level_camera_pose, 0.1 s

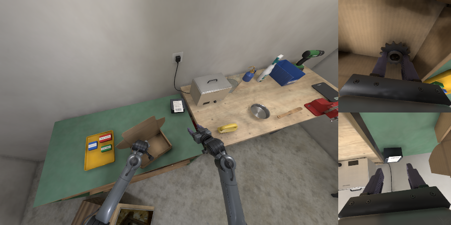R 162 688 295, -31 59 74, -92 0 -39, 58. L -190 830 205, -16 96 22, -81 0 -58, 37. Base. Camera 875, 0 86 52, 100 0 0
R541672324469559574408500461058 L453708301484596522419500442037 B500500500

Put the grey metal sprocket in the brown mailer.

L452712301484596523419500442052
